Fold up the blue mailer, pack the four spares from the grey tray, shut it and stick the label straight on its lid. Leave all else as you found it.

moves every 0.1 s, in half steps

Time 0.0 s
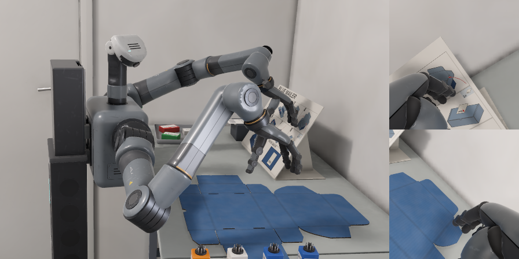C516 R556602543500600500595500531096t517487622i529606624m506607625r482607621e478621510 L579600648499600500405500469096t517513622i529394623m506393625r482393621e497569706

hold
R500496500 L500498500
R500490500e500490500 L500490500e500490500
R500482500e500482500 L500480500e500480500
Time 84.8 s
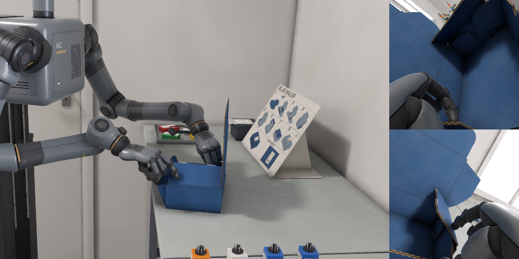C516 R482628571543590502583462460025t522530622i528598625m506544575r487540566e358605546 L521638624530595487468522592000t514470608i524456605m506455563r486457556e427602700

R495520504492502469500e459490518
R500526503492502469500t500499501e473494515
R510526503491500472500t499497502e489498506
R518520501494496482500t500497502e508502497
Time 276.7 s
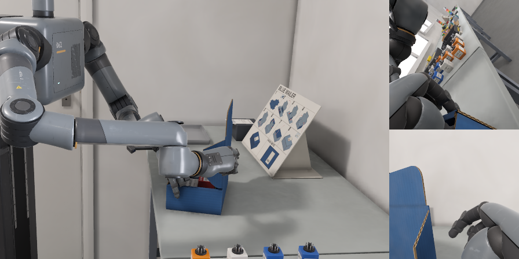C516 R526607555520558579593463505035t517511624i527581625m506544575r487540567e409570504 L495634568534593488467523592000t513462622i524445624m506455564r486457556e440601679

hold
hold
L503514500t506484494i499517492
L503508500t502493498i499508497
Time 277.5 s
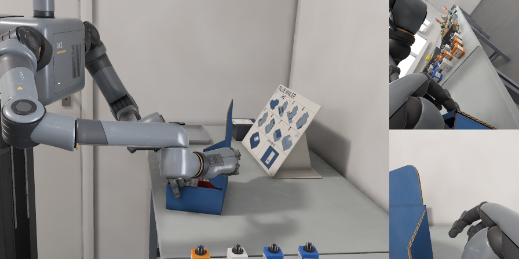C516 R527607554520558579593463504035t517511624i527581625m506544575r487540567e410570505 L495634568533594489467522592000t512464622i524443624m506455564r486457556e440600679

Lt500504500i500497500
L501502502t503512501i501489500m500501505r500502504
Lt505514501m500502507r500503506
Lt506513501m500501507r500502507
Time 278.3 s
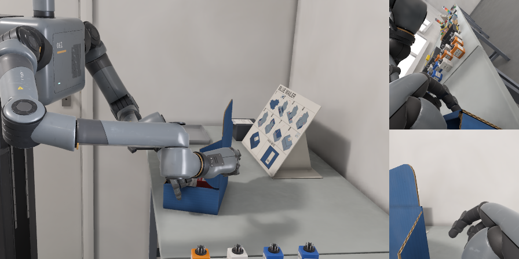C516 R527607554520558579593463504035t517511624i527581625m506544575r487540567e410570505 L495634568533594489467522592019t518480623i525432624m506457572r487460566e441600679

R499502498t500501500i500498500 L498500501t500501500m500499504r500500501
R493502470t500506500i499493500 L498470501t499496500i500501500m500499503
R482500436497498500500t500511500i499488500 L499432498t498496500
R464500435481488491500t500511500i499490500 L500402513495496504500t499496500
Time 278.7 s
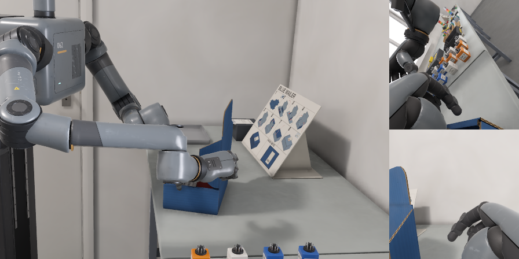C516 R524607545519560577592462507023t517518624i526572625m506544575r487540567e408570504 L495624568533594489467522592016t517477623i525432624m506456575r487460567e443599679

R448500459466474481500t500508500i500496500e473480480 L498390534491492512500t499499500i500501500m500500499
R441500487458468476500t500502500i500498500 L498392564484490519500t500493499i499508498m500500498r500500498
R440500507455466476500t500499500 L498402588479486525500t500498500i500500501m500501500r500501500
R442500516453464477500t500505499i499492499m500500499r500500499 L501410599476482528500t501495499i500504499m500500499r500500499
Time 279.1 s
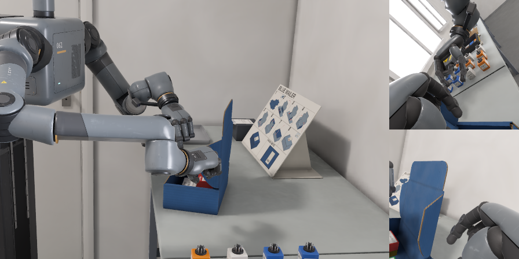C516 R511608542515580558579455542017t517522624i525568625m506544575r487540567e401565500 L494602583520596479455528585011t517473623i525435624m506456574r487460566e443597689

R442502516455466476500t500501500i500500501m500500501r500499500 L507412597476478528500t500502501i501496501m500500501r500500501
R440502512455466476500t501507499i500495499m500500499r500500499 L525412584475472521500
R440504512455466476500t500499500i500503500m500500501r500500501e469454481 L549412570475464513500
R439506525453470477500t500499500 L576420549478454504500
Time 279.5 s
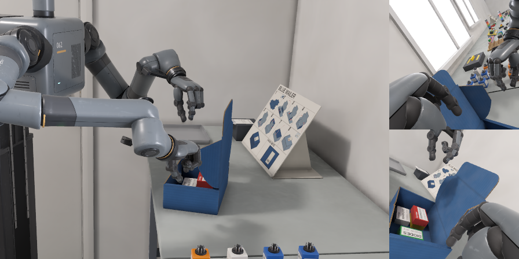C516 R498610545519593531556464574012t517526623i525566624m506544575r487540567e393557495 L502582600514592464433535565014t517475624i525433625m506456575r487460567e439597697

R440512544450476480500 L594430530482448496500
R461514559463492487500 L589444516487454492500
R484512566482508496500e513478498 L572458509490462490500
R495512571490516500500m500500499e518514504 L564468505491466492500
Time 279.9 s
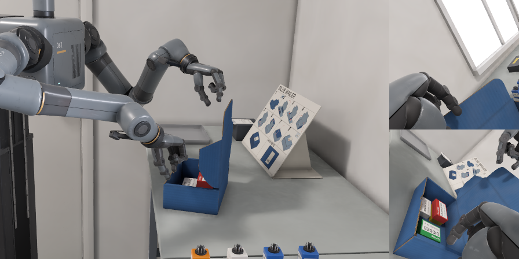C516 R491613557525596508553479582015t517525623i525568625m506544575r487540567e391548493 L520571603530588462418544537014t517475624i525433625m506456575r487460567e445596689

R499510570491518502500e516550511 L561470505492468493500
R503510568494520502500e516570518 L558468504492470493500
R505508551497518500500 L542474504494476492500
R503502525499510498500 L521488502
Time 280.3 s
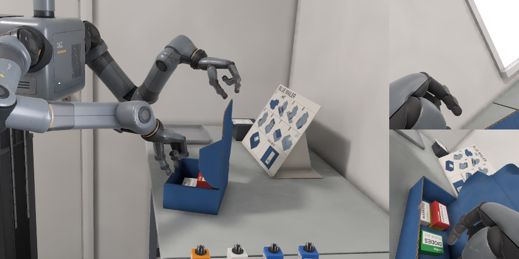C516 R492615569524597501563483576015t517525623i525568625m506544575r487540567e395560496 L531565604541584465415549518014t517475624i525433625m506456575r487460567e449594682

hold
hold
hold
hold
hold
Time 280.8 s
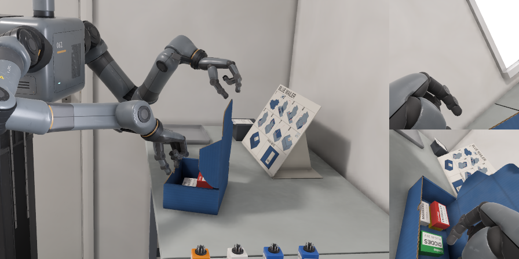C516 R492615569525597501564483575015t517525623i525568625m506544575r487540567e395561497 L531565604541584465415549518014t517475624i525433625m506456575r487460567e449594681

R498498501 L501502502
hold
hold
hold
R505524496 L496518498
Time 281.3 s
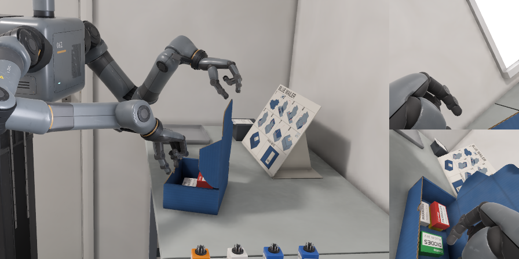C516 R492615569525597501564483575015t517525623i525568625m506544575r487540567e395561497 L532565604541584465415549518014t517475624i525433625m506456575r487460567e449594682

R508548494 L494534495499498498500
R505558496 L494540495
R502556499 L496540498
R500548500 L497536500
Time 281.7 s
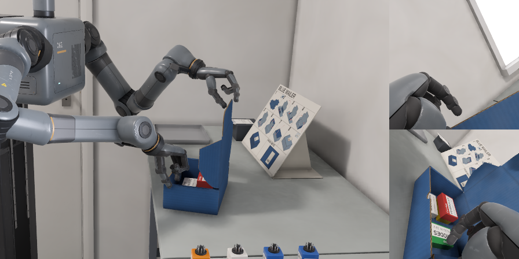C516 R493625568525597501564483575015t517525623i525568625m506544575r487540567e395567499 L531572603542584465415550517014t517475624i525433625m506456575r487460567e444598683

R500538500 L498530501
R500522500 L498516501
hold
hold
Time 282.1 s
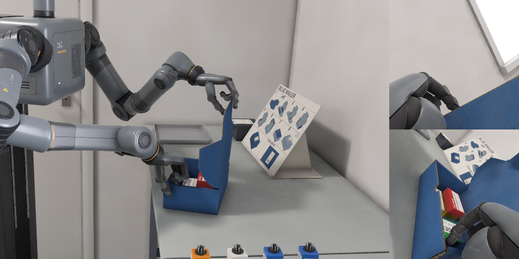C516 R493632568525597501563483575015t517525623i525568625m506544575r487540567e395570500 L530577603542584465415550517014t517475624i525433625m506456575r487460567e442599683

L500500500
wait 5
Rt500504500i500496500
hold
Rt500504500i500496500
Rt500503500i500496500
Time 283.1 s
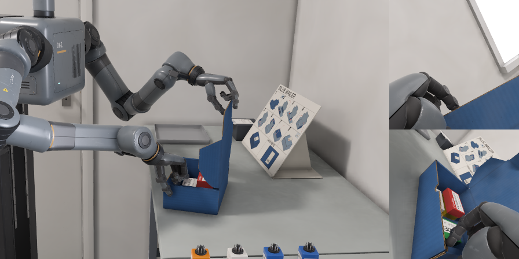C516 R493632568525597501564483575009t517528623i525564625m506544575r487540567e394570500 L530577603542584465415550517014t517475624i525433625m506456575r487460567e442599683

Rt500503500i500496500
Rt500499500i500496500
Rt500498500i500496500
R500500503i500496500 L500500503
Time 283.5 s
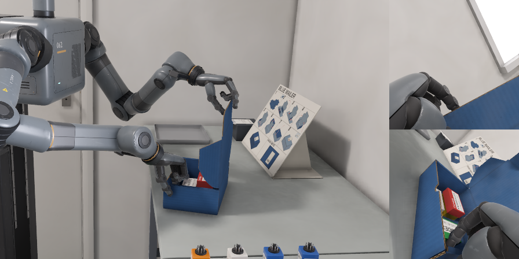C516 R493632568525597501564483575007t517529623i525560625m506544575r487540567e394570500 L530577603542584465415550517014t517475624i525433625m506456575r487460567e442599683

Ri500495500
Ri500495500
Ri499495500
Rt500501500
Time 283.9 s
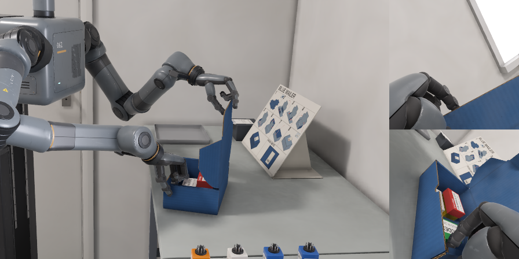C516 R493632568525597501564483575005t517527623i524554625m506544575r487540567e394570501 L530577604542584465415550517014t517475624i525433625m506456575r487460567e442599683

Rt501508499i500494498r500500499
Rt501515496i499488494m500500497r500500497
Rt502522493i498482490
R500498500i498482490m500500497r500500497
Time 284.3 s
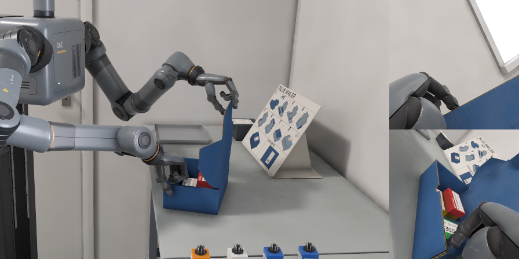C516 R493632568525597501564483575000t516531623i524550624m506544572r487540565e394570501 L530577604542584465415550517014t517475624i525433625m506456575r487460567e442599683

Rm500500497r500500497
Rt504519494i499483491m500500497r500500497
Rm500500497r500500497
Rm500500497r500500497
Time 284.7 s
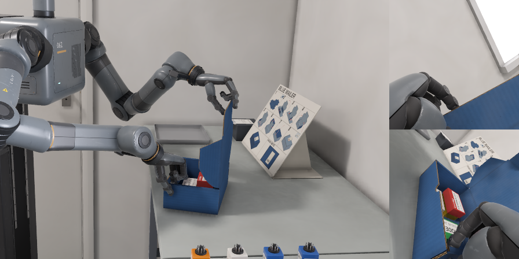C516 R493632568525597501564483575000t516532623i524550624m506544569r487540561e394570501 L530577604542584465415550517014t517475624i525433625m506456575r487460567e442599683

hold
R500502500m500500497r500501497
R500508500 L500500500
R500508500
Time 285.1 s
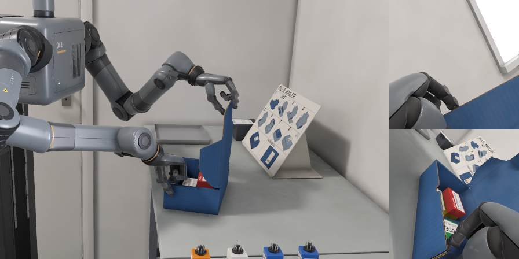C516 R493632568525597501563483575000t516532623i524550624m506544565r487541557e394570501 L530577604542584465415550517014t517475624i525433625m506456575r487460567e442599683

R498508501m500501498r500501499
hold
hold
hold
R500512500
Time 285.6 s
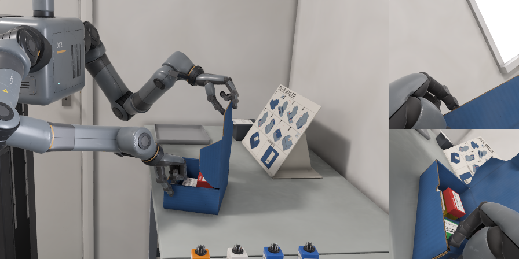C516 R493632568525597501563483575000t515532623i524550624m506545563r487542557e394571501 L530577604542584465415550517014t517475624i525433625m506456575r487460567e442599683

R500514500
hold
R500514500
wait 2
R500516500 L503500500t500494500i500505500
R500518500
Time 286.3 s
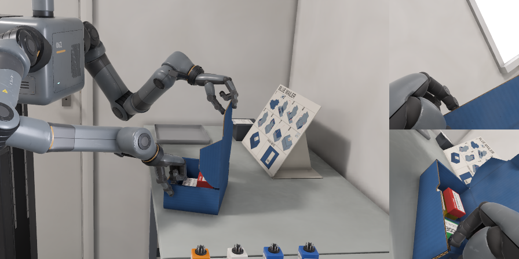C516 R493633568526597501563483575000t515532623i524550623m506545563r487542557e395571501 L530577604542584465415550517010t517472624i525435625m506456575r487460567e442599683

Rt506519494r500501500 Lt500494500i500505500
R500518500 Lt500495500i500505500
R500520500 Lt500495500i500505500
Lt500495500i500505500
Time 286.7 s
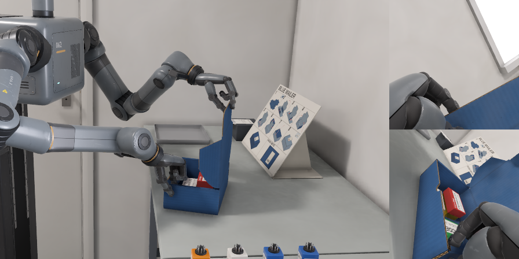C516 R493633568526597501563483575000t515532623i524550623m506545563r486543557e395571501 L530577604542584465415550517000t517465624i525441625m506456575r487460567e442599683

Rt504519494 Lt500495500i500506500
Lt500495500i500506500
Lt500497499i500504499
Lt501489496i499511495m500500498r500500498
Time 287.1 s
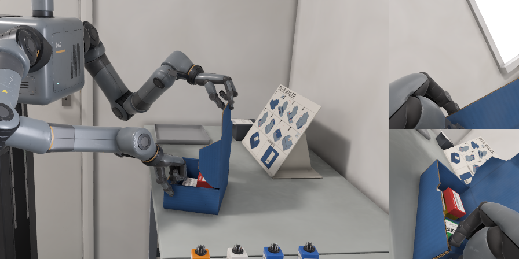C516 R493633568526597501563483575000t515532623i524550623m506545563r486543557e395571501 L530577604542584465415550517000t517464624i524444626m506456575r487460567e442599683

Lt502482492i499517491m500500497r500500497
R500520500 Lt502480492i498517492m500500497r500500497
Lt502480492m500500497r500500497
Lt502481493m500500497r500500497
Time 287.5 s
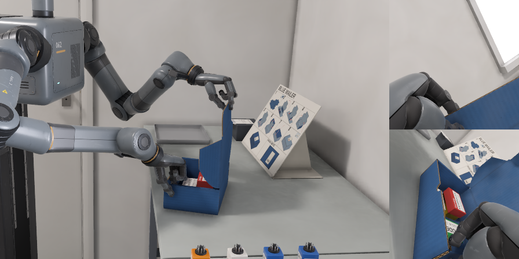C516 R493633568526597501563483575000t514532623i524550623m506545563r486543557e395571501 L530577604542584465415550517000t517462623i524446624m506456571r487460563e442599683

Li498517492m500500497r500500497
Lm500500497r500500497
hold
Lm500500497r500499497
hold
L507500500m500500497
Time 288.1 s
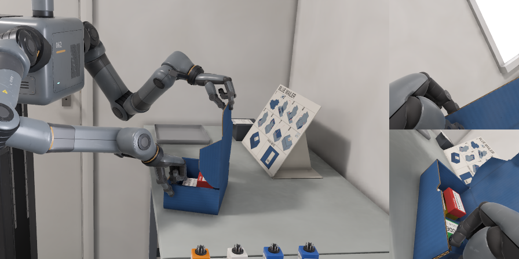C516 R493633568526597501563483575000t514532623i524550623m506545563r486543557e395571501 L530577604542584465415550517000t517461623i524446624m506456566r487459558e442599683

Lr500499499
L507502500
hold
hold
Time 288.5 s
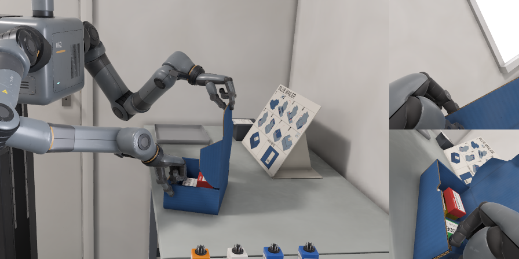C516 R493633568526597501563483575000t514532623i524550623m506545563r486543557e395571501 L530577604542584465415550517000t517461623i524446624m506456564r487458557e442599683

L494504505497500485500
L482508509494500472500
L476510511493500468500e437528526
L476512511494500465500e431526521
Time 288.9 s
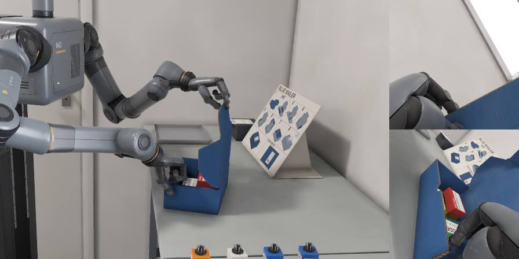C516 R493633568526597501563482575000t514532622i524550623m506545563r486543557e395571501 L526578605558572462426566514000t517461623i524445624m506456564r487458557e433603686

R499520498 L473516510494500465500e421528511
L470520510494500465500
L467526509494500465500
R499522498 L466528511492500466500e381524456
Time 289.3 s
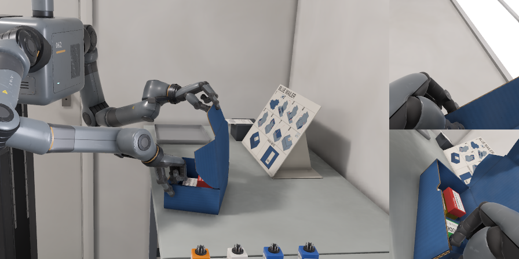C516 R493633569526597501563482575000t514533622i524550623m506545563r486543557e395571501 L519579607575552459446584509000t517461623i524444625m506456564r487458557e414609685

L473520510493500470500e389514438
L484530505497502482500e409504428
L493542500502502493500e462500489
L494542502501502494500e523496575
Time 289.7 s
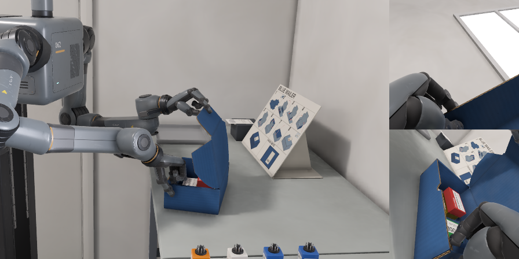C516 R493633569526596501563482576000t513533622i524550623m506545563r486543557e395572501 L514584608581542459457590508000t517457622i524443625m506456564r487458557e396611675

L501528502500502493500t501489495i498521491m500499499r500499500
R500522500 L508520501
hold
hold
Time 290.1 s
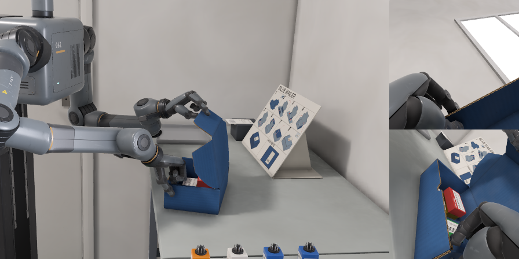C516 R493633569526597501563482575000t513533622i524550623m506545563r486543557e395572501 L513585608582539458460591507000t517458622i524444625m506455563r486457557e401610686

hold
L507516502501500502500i499518492
L504520502t501495498i500508497
L504522505t500501500i500499500
